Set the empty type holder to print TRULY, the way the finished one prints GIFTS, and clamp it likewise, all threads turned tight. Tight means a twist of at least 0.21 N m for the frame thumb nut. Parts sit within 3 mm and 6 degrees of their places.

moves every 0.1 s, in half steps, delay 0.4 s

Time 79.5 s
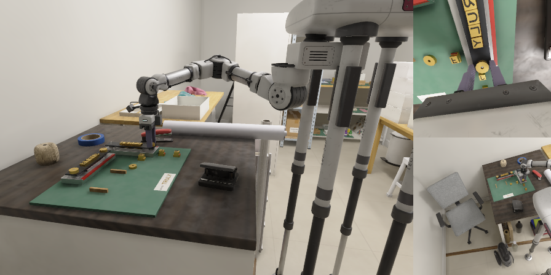C519 R447591478500600500489500599033e514519536

R500500500502388499500
R500500500502388499500
R500500500502390499500
R500500500500390497500
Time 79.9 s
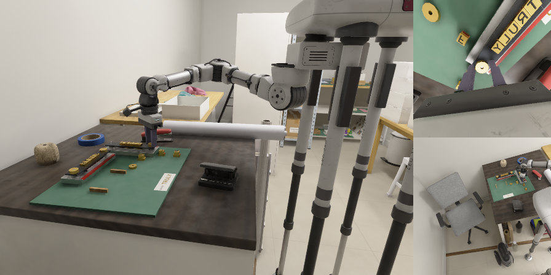C519 R447591478500600500421500561033e514523537

R500500500499390498500
R500500500500390500500
R500500500502390499500
R500500500502388499500
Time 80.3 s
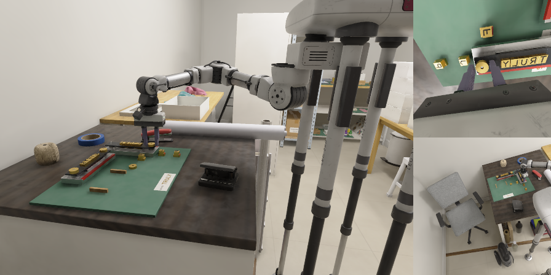C519 R447591478500600501401501485033e513525538

R500500500502388499500
R500500500500390500500
R500500500500390500500
R500500500502396499490
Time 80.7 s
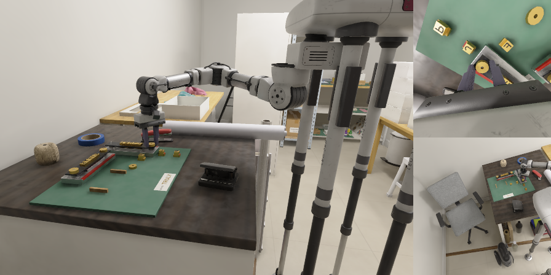C519 R447591478500600500442501418033e513527538

R500500500502434499500
R500500500500474500500
R500500500
hold
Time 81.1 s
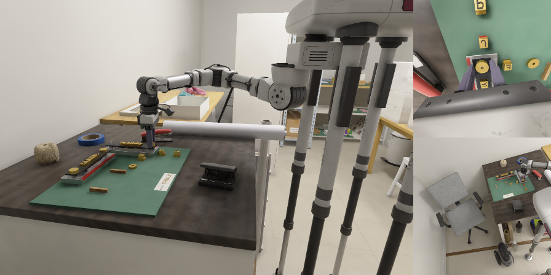C519 R447591478500600500517500401033e513529538

hold
hold
hold
R500500500500544500500
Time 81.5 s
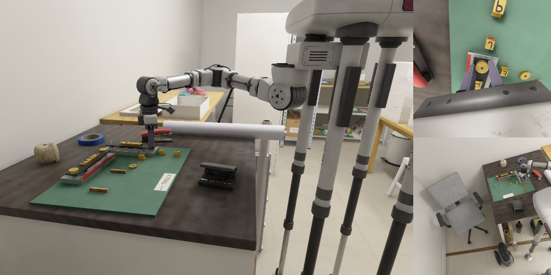C519 R447591478500600500528500404027e513529538

R500500500500590500500e500498500
R500500500500610500500
R500500500498610501500
R500500500498610501500
R500500500498612501500
R500500500498612501500
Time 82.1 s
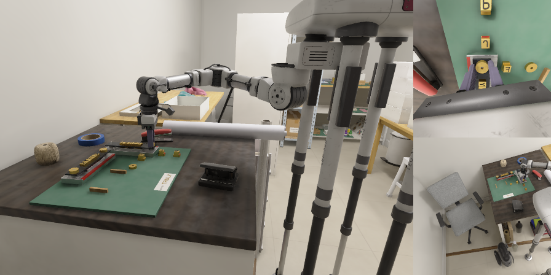C519 R447591478500600501487501401027e513528538

R500500500498610501500
R500500500500610500500
R500500500500610500500
R500500500500612500500
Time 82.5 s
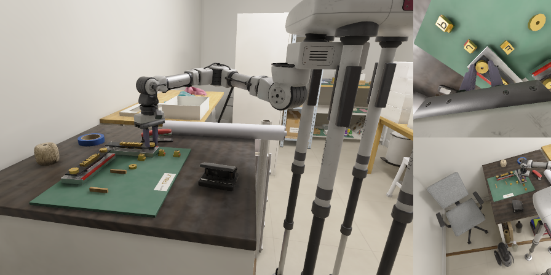C519 R447591478501600500420500441027e513526538

R500500500500612503500
R500500500500610503500
R500500500500610500500
R500500500500612500500e502490499
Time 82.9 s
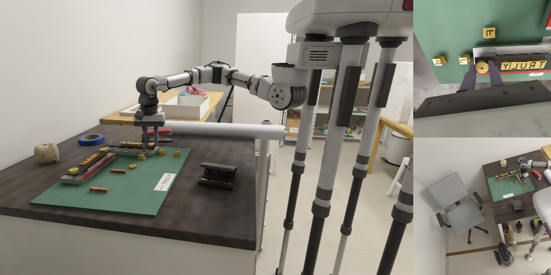C519 R447591478501600500401501516027e513524537

R500500500498612501500
R500500500498610501500
R500500500500610500500
R500500500500610500500
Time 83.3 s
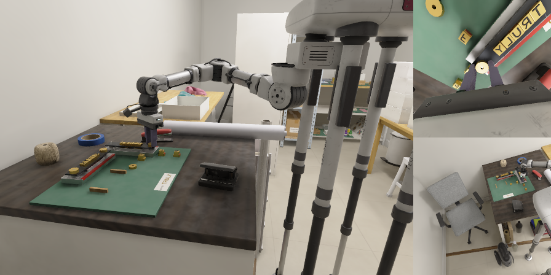C519 R447591478500600500444500583027e514521537

R500500500498612501500
R500500500498612501500
R500500500500610500500
R500500500500610500500
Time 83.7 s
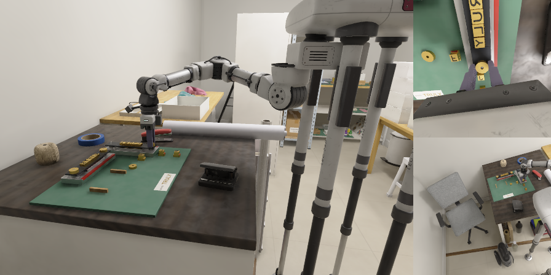C519 R447591478500600500521500598027e514518536

R500500500500612500500
R500500500498612501500
R500500500498604501510
R500500500500566500506e500492497
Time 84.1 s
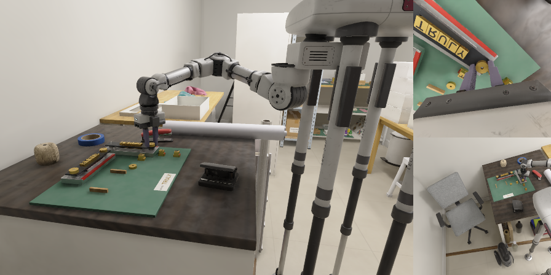C519 R447591478500600500585500553027e514514535

hold
hold
R500500500501492502500
R500500500500456500500
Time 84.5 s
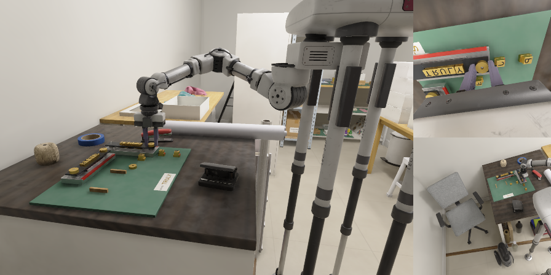C519 R447591478500600500598500480027e514510533

R500500500500414500500
R498500501500394500500
R500500500502390499500
R500500500502390499500
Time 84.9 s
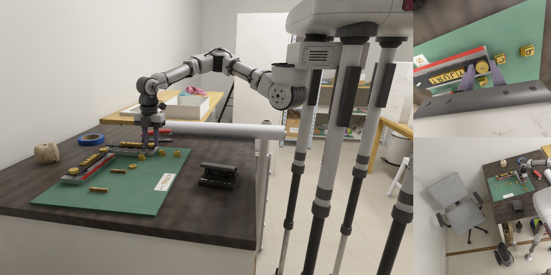C519 R447591477500600501598500481033e514511534

R500500500502390499500
R500500500500390500500
R500500500500388500500
R500500500502388499500
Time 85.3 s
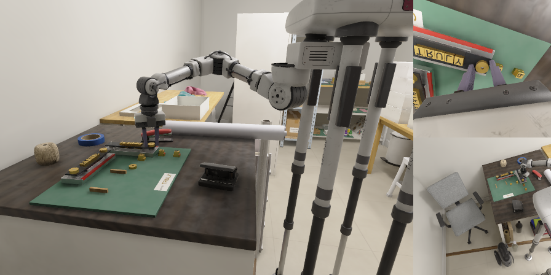C519 R447591478500600500584500554033e514515535

R500500500502390499500
R500500500500390500500
R500500500500390500500e499524506
R500500500502390499500
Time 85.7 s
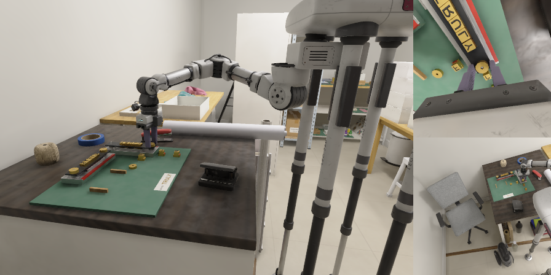C519 R447591478500600500519500598033e514519536

R500502500502390499500
R500500500502388499500
R500500500500388500500
R500500500499390498500
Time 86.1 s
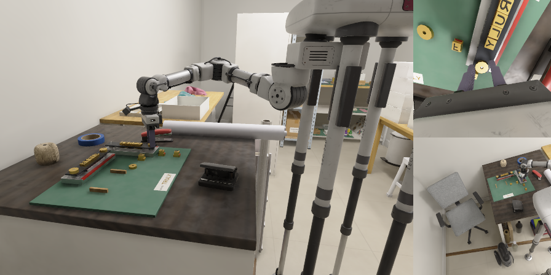C519 R447591478500600500443500582033e514523537

R500502500500390497500
R500500500502390499500
R500500497500390500500
R500500500500390500500
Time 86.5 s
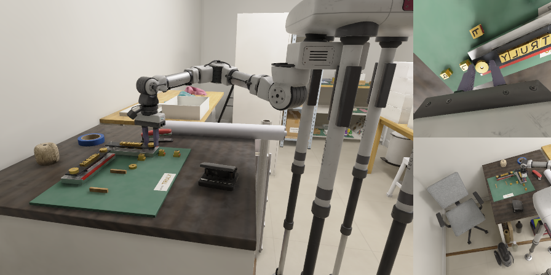C519 R447591478500600500401500515033e514525538

R500500500502388499500
R500500500502388499500
R500500500502390499500
R500500500500390500500
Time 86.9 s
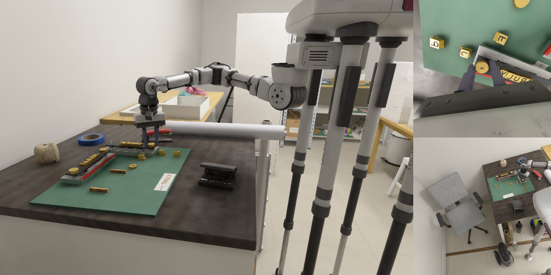C519 R447591477500600500420500440033e513527538

R500500500500396500490
R500500500500434500500
R500500500502474499500
hold
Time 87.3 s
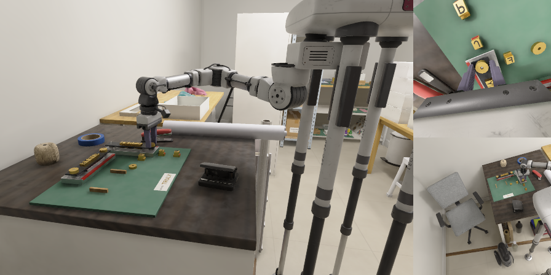C519 R447591478500600501488501401033e513529538

R500500500500500500500
hold
R500500500500500500495
hold
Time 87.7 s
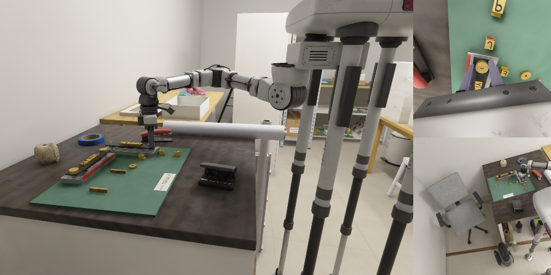C519 R447591478500600501528500404027e513529538

hold
R500500500500546500500e501504502
R500500500500590500500
R500500500498608501500
R500500500500610503500
R500500500498612501500
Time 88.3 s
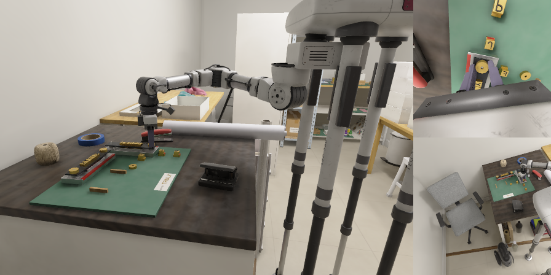C519 R447591478500600500517500401027e513529538

R500500500498612501500
R500500500498610501500
R500500500500610500500
R500500500498612501500
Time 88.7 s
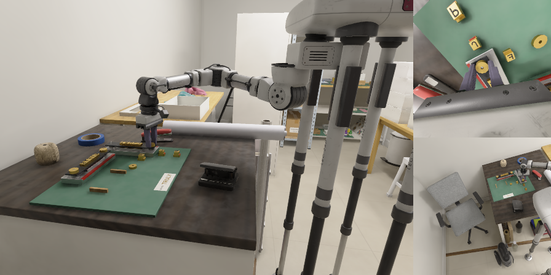C519 R447591478500600500441500419027e513528538

R500500500498612501500
R500500500498610501500
R500500500500610500500
R500500500500610500500
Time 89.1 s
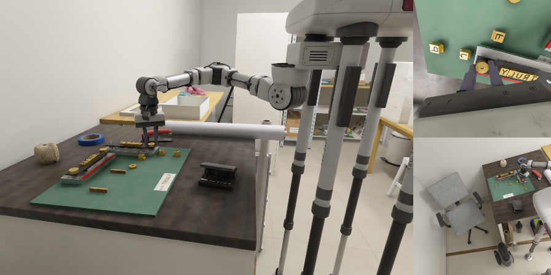C519 R447591478501600500401501487027e513526538

R500500500500612500500
R500500500500612500500
R500500500500610503500e503490500
R500500500500610503500
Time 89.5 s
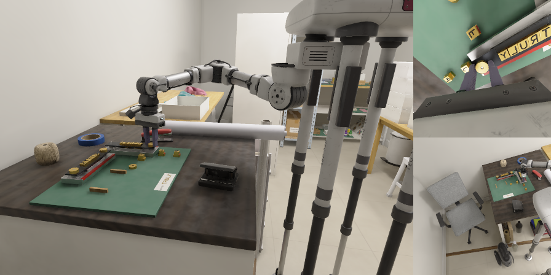C519 R447591478501600500416501554027e514524538

R500500500498612501500
R500500500499612498500
R500500500500610500500
R500500500500610500500
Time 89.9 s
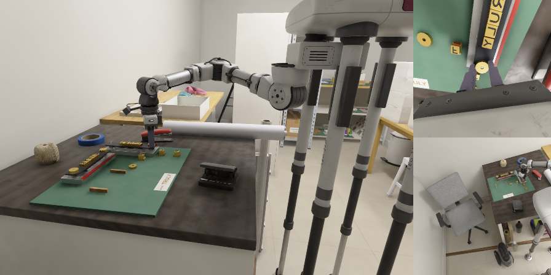C519 R447591478499600500491500600027e514520537

R500500500498612501500
R500500500498612501500
R500500500498610501500
R500500500500610500500
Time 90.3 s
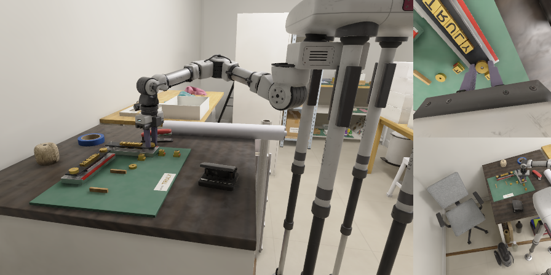C519 R447591478500600500565500576027e514517536

R500500500500604500510
R500500500500566500506
R500500500500526500500
hold
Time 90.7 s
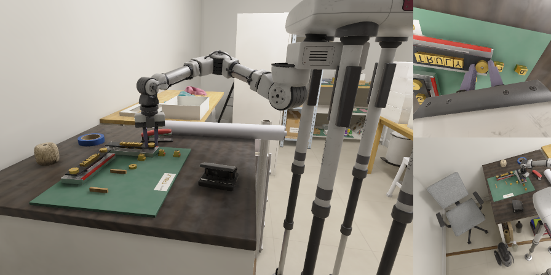C519 R447591477500600500600500505027e514512534

R500500500500492500500
R500500500500454500500
R500500500500414500500
R500500500500394500500e500526510
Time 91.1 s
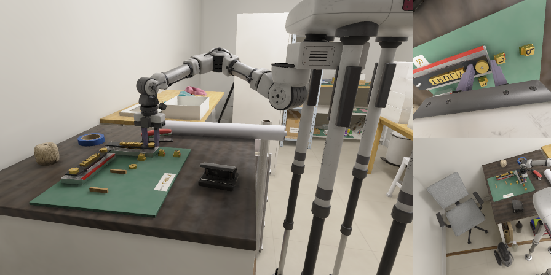C519 R447591477500600500597500475036e514510533

R500500500502390499500
R500500500502390499500
R500500500500390500500
R500500500500390500500
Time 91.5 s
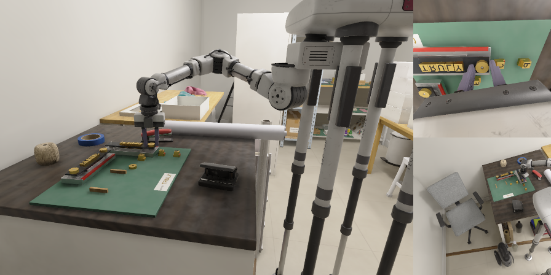C519 R447591477500600500597500526033e514514535

R500500500500388500500
R500500500502388499500
R500500500502390499500
R500500500500390500500
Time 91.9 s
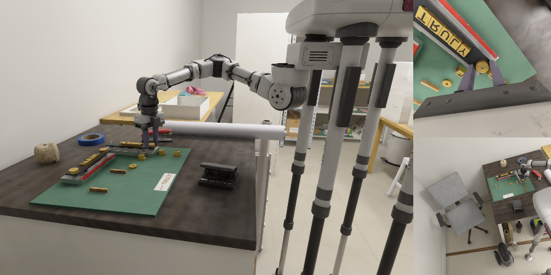C519 R447591478500600500548500587033e514518536

R500500500500390500500
R500500500500390500500
R500502500502388499500
R500502500502388499500
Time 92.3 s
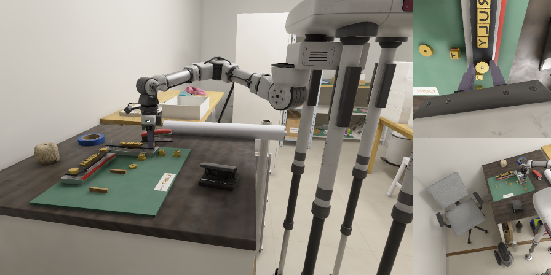C519 R447591478500600500470500595033e514521537

R500500500500390500500
R500498500500390500500
R500500500502390499500
R500500500502390499500
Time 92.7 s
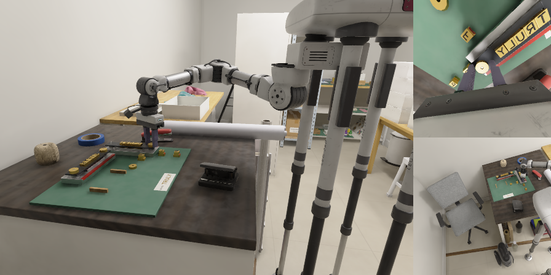C519 R447591478500600500410500544033e513524537

R500500500502390499500e500516503
R500500500502388499500
R500500500502388499500
R500500500500390500500
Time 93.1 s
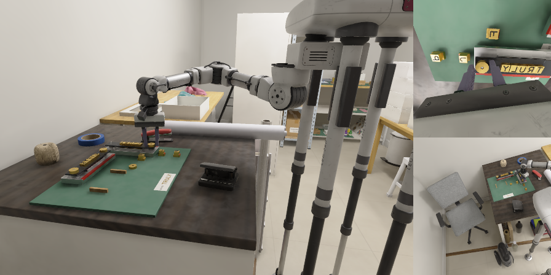C519 R447591478500600500406500466033e513526538

R500500500499390498500
R500500500502390499500
R500500500502396499490
R500500500502434499500
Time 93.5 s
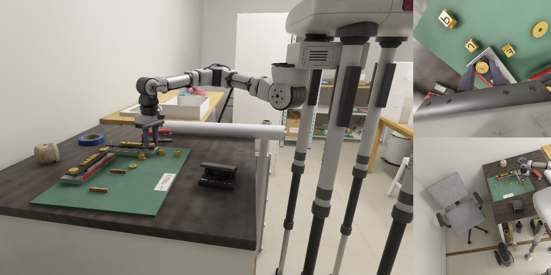C519 R447591478500600500459500409033e513528538

R500500500500474500500
hold
hold
hold
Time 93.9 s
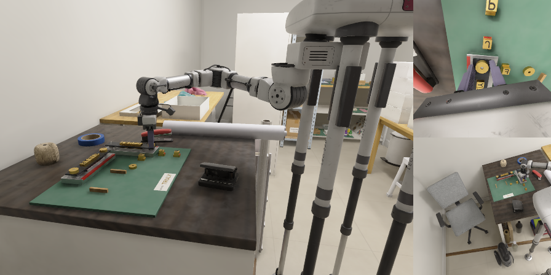C519 R447591478500600501526500403033e513529538

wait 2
R500500500500544500490
R500500500500590500500
R500500500498610501500
R500500500498610501500
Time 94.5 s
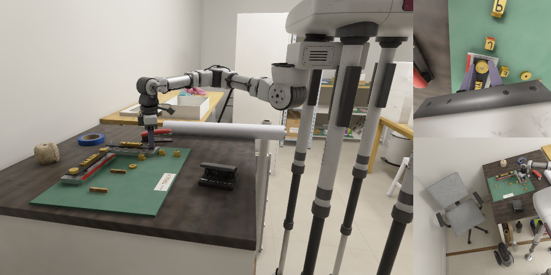C519 R447591478500600501528501404027e513529538

R500500500498610501500
R500500500498610501500e500500500
R500500500498610501500
R500500500498610501500
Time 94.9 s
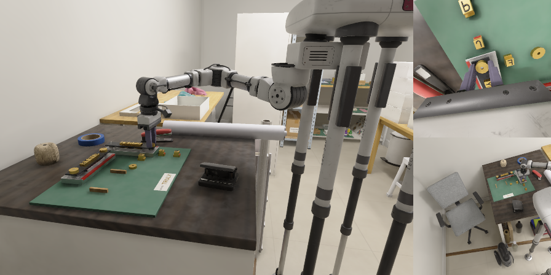C519 R447591478500600501458501409027e513528538

R500500500498612501500
R500500500500612503500
R500500500500610503500
R500500500498610501500
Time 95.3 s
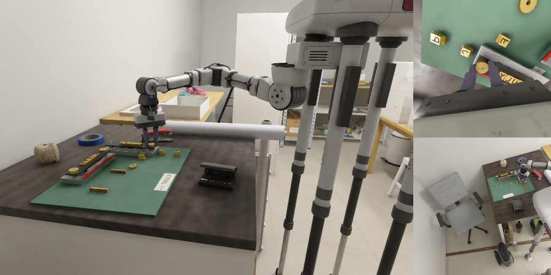C519 R447591478501600500406501467027e513527538

R500500500500610500500
R500500500500610500500
R500500500500612500500
R500500500498612501500
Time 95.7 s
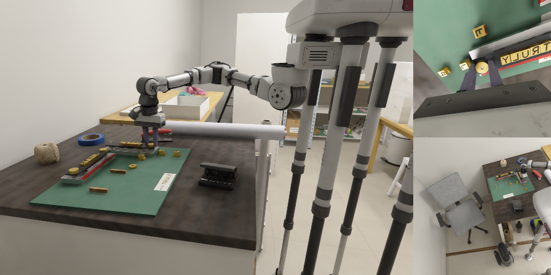C519 R447591478500600499411500545027e514525538

R500500500498610501500
R500500500498610501500
R500500500500610500500
R500500500500608500500
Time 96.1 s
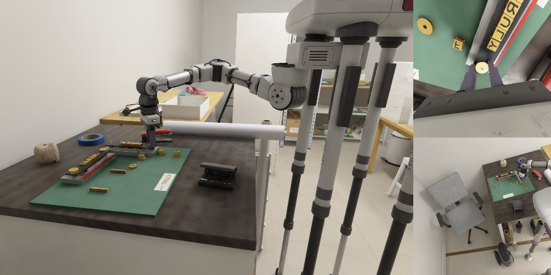C519 R447591478500600500462500592027e514522537

R500500500498594501500
R500500500498576501500
R500500500500560500500
R500500500500548500500
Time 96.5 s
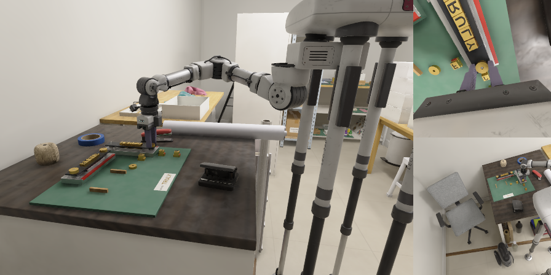C519 R447591478500600500548500588026e514518536

R500500500500542500500
R500500500500538500500
R500500500500538500500
R500500500498538501500
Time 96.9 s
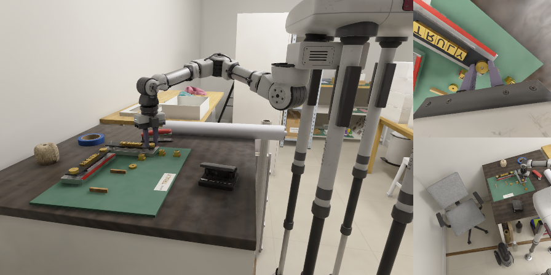C519 R447591478500600500582500557026e514516535

R500500500498538501500e501500502
R500500500500538500500
R500500500500500500500
hold
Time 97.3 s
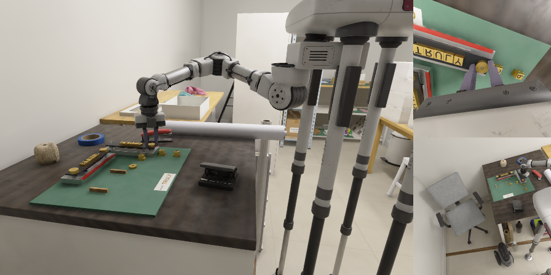C519 R447592478500600500595500532027e514514535

hold
hold
hold
R500500500500500500512
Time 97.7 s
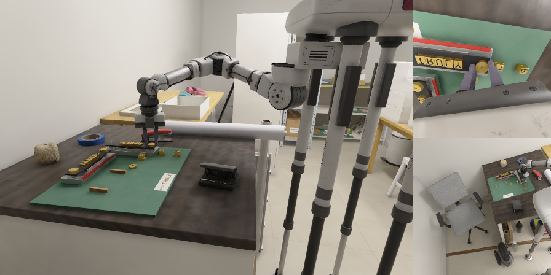C519 R447592477500600500597500525027e514514535

hold
hold
hold
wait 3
R500496500
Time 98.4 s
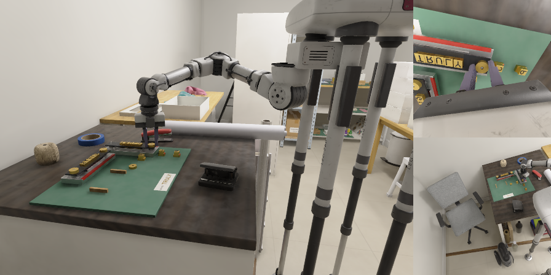C519 R447592478500600500597500525039e514514535

R500488500
R500482500
R500480500
R499486496503494500500
R497492490504486502500
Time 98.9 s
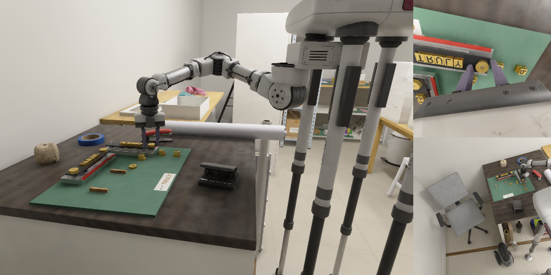C519 R447590477500600500597500525039e514514535

R491498476508472504500
R485500460514456504500
R479500447518442509500
R477500438519432513500
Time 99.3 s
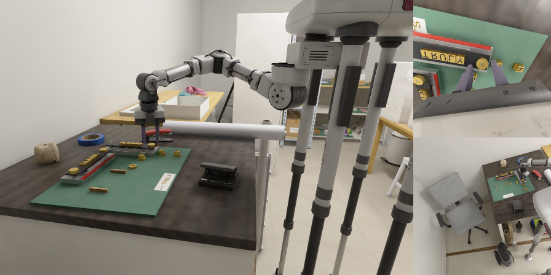C519 R446587477499600501595500530039e514512534

R478500435520426517500
R476500434517426520500
R476502434514426520500
R476506437511428522500
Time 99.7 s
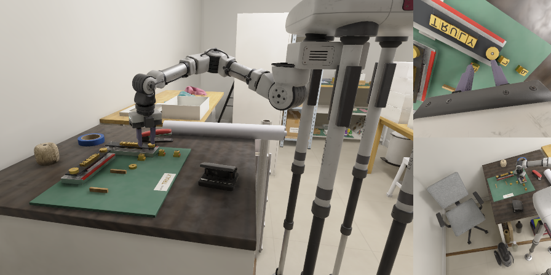C519 R443587466491599511577500564039e507511526

R481514446507438521500
R486522457503450516500
R490524472502468512500
R496522485501484507500
